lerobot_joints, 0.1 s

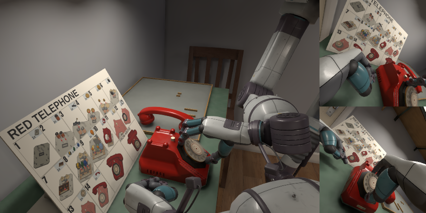R joints 41 -1 -56 94 -57 -114 68, 630 35 88, 27 -51 -82, 64 -54 54, 74, tips 22 9 153, 30 104 154, 6 103 154. L joints 61 24 -41 49 113 -71 -15, 773 87 47, -52 -74 -41, -84 54 8, 0, tips 29 -53 100, 26 -59 153, 8 -54 93. Torso joints 523. Base. Camera 924 523 503, -31 -84 -44, -94 34 1
{"right_j1.pos": 40.7, "right_j2.pos": -1.5, "right_j3.pos": -55.6, "right_j4.pos": 93.5, "right_j5.pos": -56.6, "right_j6.pos": -114.4, "right_j7.pos": 67.7, "right_grip.pos": 62, "right_thumb_x.pos": 21.7, "right_thumb_y.pos": 8.7, "right_thumb_z.pos": 153.2, "right_index_x.pos": 29.7, "right_index_y.pos": 103.6, "right_index_z.pos": 154.4, "right_middle_x.pos": 5.8, "right_middle_y.pos": 103.1, "right_middle_z.pos": 154.4, "left_j1.pos": 60.6, "left_j2.pos": 23.8, "left_j3.pos": -41.0, "left_j4.pos": 49.5, "left_j5.pos": 112.9, "left_j6.pos": -70.9, "left_j7.pos": -14.5, "left_grip.pos": 0, "left_thumb_x.pos": 29.5, "left_thumb_y.pos": -53.5, "left_thumb_z.pos": 100.2, "left_index_x.pos": 26.1, "left_index_y.pos": -58.9, "left_index_z.pos": 153.3, "left_middle_x.pos": 8.4, "left_middle_y.pos": -54.0, "left_middle_z.pos": 93.3, "t1.pos": 523.2, "forward.pos": 0.0, "left.pos": 0.0, "turn_left.pos": 0.0}

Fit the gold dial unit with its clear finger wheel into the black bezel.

{"right_j1.pos": 40.6, "right_j2.pos": -1.4, "right_j3.pos": -55.2, "right_j4.pos": 93.0, "right_j5.pos": -56.2, "right_j6.pos": -113.8, "right_j7.pos": 68.0, "right_grip.pos": 50, "right_thumb_x.pos": 22.9, "right_thumb_y.pos": 27.8, "right_thumb_z.pos": 152.1, "right_index_x.pos": 29.3, "right_index_y.pos": 91.8, "right_index_z.pos": 153.8, "right_middle_x.pos": 6.3, "right_middle_y.pos": 97.6, "right_middle_z.pos": 153.4, "left_j1.pos": 60.7, "left_j2.pos": 23.6, "left_j3.pos": -41.1, "left_j4.pos": 49.0, "left_j5.pos": 112.9, "left_j6.pos": -71.0, "left_j7.pos": -14.7, "left_grip.pos": 0, "left_thumb_x.pos": 29.6, "left_thumb_y.pos": -55.1, "left_thumb_z.pos": 100.1, "left_index_x.pos": 25.5, "left_index_y.pos": -59.8, "left_index_z.pos": 153.6, "left_middle_x.pos": 8.3, "left_middle_y.pos": -54.0, "left_middle_z.pos": 93.2, "t1.pos": 523.3, "forward.pos": 0.1, "left.pos": 0.1, "turn_left.pos": 0.0}
